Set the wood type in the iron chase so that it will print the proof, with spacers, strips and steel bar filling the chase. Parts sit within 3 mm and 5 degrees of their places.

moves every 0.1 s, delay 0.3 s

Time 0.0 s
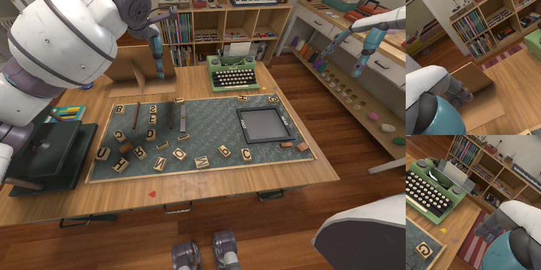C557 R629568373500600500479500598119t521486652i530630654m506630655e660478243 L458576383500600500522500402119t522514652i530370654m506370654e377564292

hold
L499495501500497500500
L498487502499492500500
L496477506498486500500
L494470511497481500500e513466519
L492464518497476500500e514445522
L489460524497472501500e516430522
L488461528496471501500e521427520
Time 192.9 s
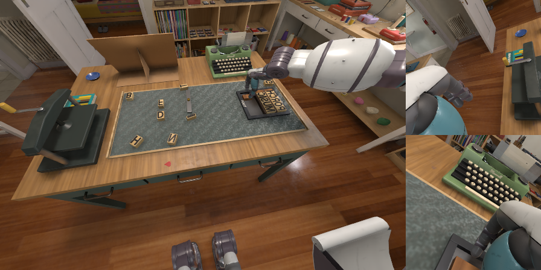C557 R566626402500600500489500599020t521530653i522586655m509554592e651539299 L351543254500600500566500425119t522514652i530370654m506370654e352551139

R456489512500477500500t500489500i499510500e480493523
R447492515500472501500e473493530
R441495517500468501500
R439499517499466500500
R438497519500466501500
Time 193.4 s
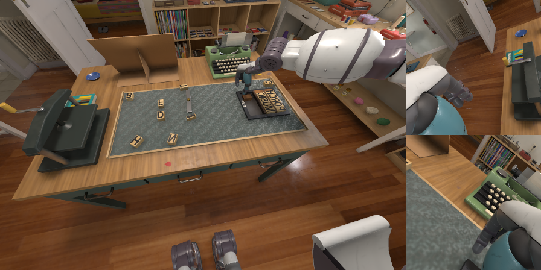C557 R548620407500600500457500590036t521519653i521597655m508554593e643536309 L351543254500600500566500425119t522514652i530370654m506370654e352551139

R438499518500466501500
R438500518500466501500e445517536
R438501518500466501500e438519535
R438501518500467501500
R439503517501467500500
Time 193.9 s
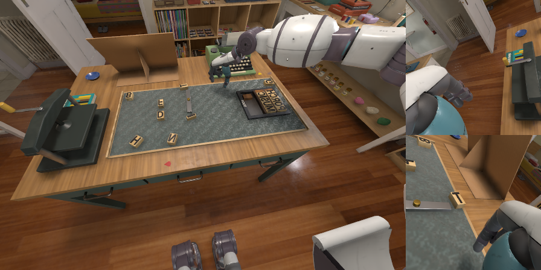C557 R517619416501600500414501550038t521518653i521598655m508554593e619540328 L351542254500600500566500425119t522514652i530370654m506370654e352551140

R440503517501468500500
R445503516501470500500e413513522
R451503514500473500500e410507516
R461505512501479499500
R471508509501484499500
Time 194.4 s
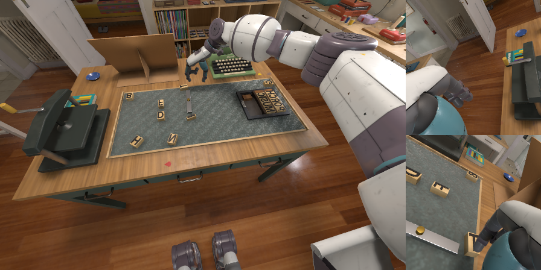C557 R487621425499600499400499496038t521518653i521598655m508554593e580551342 L351543254500600500566500425119t522514652i530370654m506370654e352551139

R484507505501491499500
hold
hold
R502500501
hold
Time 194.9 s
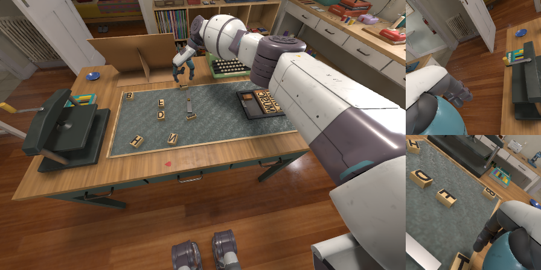C557 R474623428499600499404499471038t521518653i521598655m508554593e552553345 L351543254500600500566500425119t522514652i530370654m506370654e352551139

hold
hold
R498506494
R497513490
R497517491
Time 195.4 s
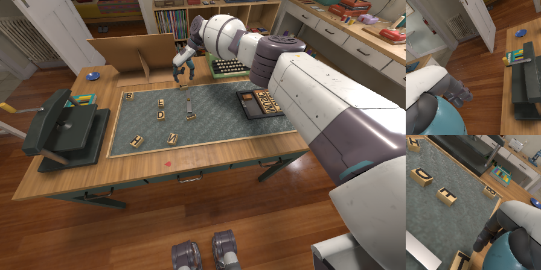C557 R474623429500600500404500472038t521518653i521598655m508554593e551553345 L351543254500600500566500425119t522514652i530370654m506370654e352551139

R499515497
R499513499
R500512500
R500507501
hold
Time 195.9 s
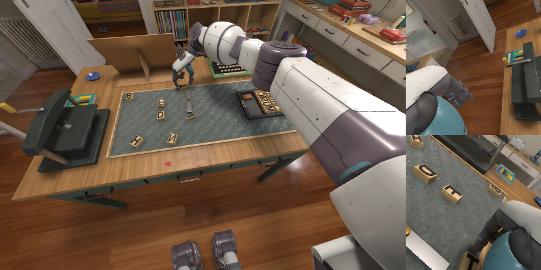C557 R473630426500600500404500472038t521518653i521598655m508554593e554557344 L351543254500600500566500425119t522514652i530370654m506370654e352551139

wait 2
Rt500505500i500496500
Rt500507500i500495500
Ri500495500
Rt501504500i501494500
Rt501503500i501494500
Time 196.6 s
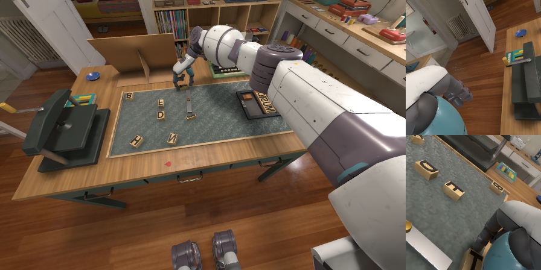C557 R473632426500600500404500472035t521520653i521596655m508554593e553558344 L351543254500600500566500425119t522514652i530370654m506370654e352551139

Rt500499500i500498500
Rt500504499i500495499m500500499
Rt501509498i501491498m501500496
Rt501512498i501489498
Rm500500496
R500498500t500512498i501489498m500500496
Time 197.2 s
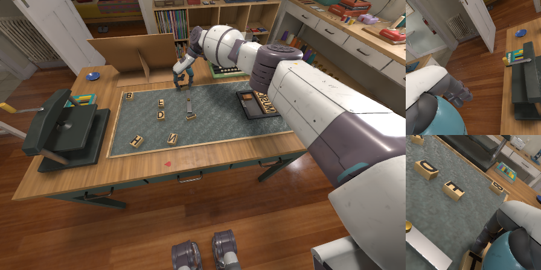C557 R473632426500600500404500472028t521524653i522591655m508554592e553558344 L351543254500600500566500425119t522514652i530370654m506370654e352551139

R500495500m500500496
R500488500m500500496
R500480499e507487503
R504476499500504500500m500500496
R510479496500510500500
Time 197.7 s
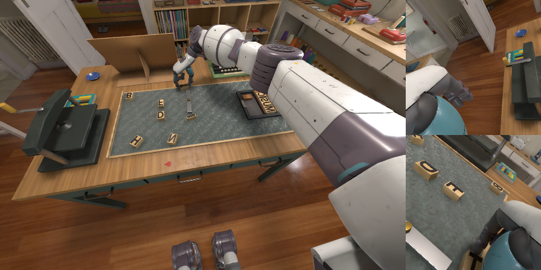C557 R473631426500600500404500472027t521525653i522590655m509554585e553557344 L351543254500600500566500425119t522514652i530370654m506370654e352551139

R520485494500519500500m500500497
R529488491500527500500m500501498e575486493
R535492488500533501500e579477489
R537495486500536501500t502512498m500502498e574471485
R536497486500536502500e564468483
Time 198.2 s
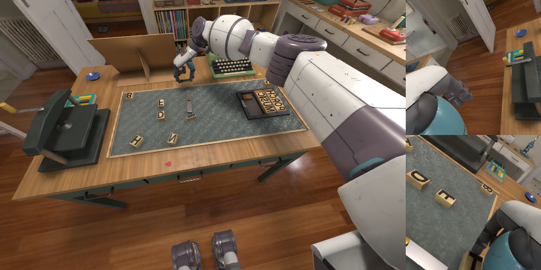C557 R478621424501600500401501490027t521525653i522590655m509554581e575550344 L351543254500600500566500425119t522514652i530370654m506370654e352551139

R533499487500533502500e552470483
R530499488500530501500e539471485
R528499490500528501500e529470487
R528499491500527501500e523468488
R528500490499527500500e519473489
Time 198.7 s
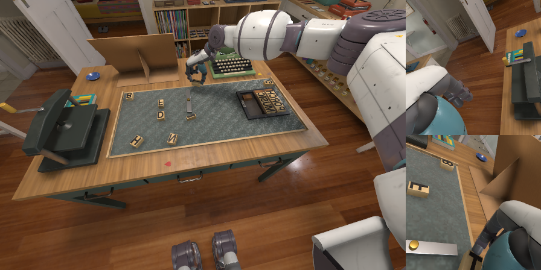C557 R496619418500600501412500548028t522525653i522590655m509556578e604535336 L351543254500600500566500425119t522514652i530370654m506370654e352551139

R527499490499527500500e517483490
R529499490499530499500
R533500489500534499500
R537500488500537499500
R541500486500541499500e515503491
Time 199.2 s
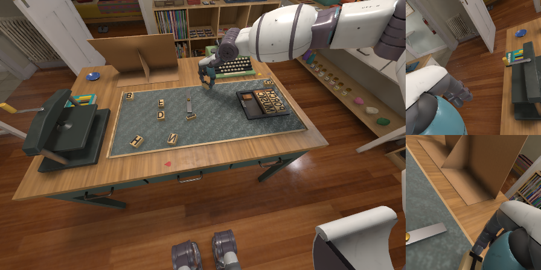C557 R510619413499600500444500583028t522525653i522590655m509556578e615524330 L351543254500600500566500425119t522514652i530370654m506370654e352551139

R543500485500544499500e511501493
R545501485500545499500e508502495
R545501485500545499500e503502498
R546503485499546498500t500511498e499503501
R545502485498546498500e497502502
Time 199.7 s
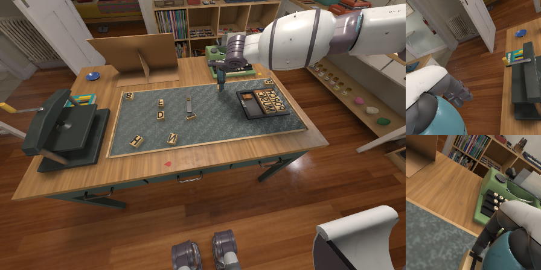C557 R530618406499600500511500599028t522525653i522590655m509556578e624526325 L351543254500600500566500425119t522514652i530370654m506370654e352551139

R545502485498546498500e496504503
R544502485498545498500e499505501
R541505485498541498500e498508502
R535503489498536498500e499506501
R527508490498528498500e498507502
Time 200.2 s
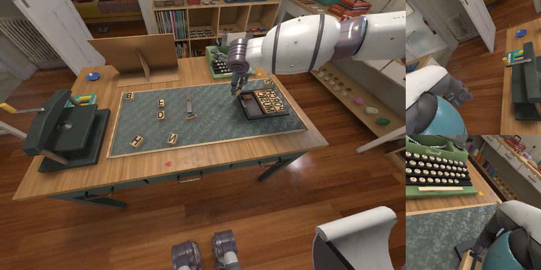C557 R553619398498600501578500562028t521525653i522590655m509556578e626528324 L351543254500600500566500425119t522514652i530370654m506370654e352551139

R519507493498520499500
R510506495498511499500
hold
hold
R499501500
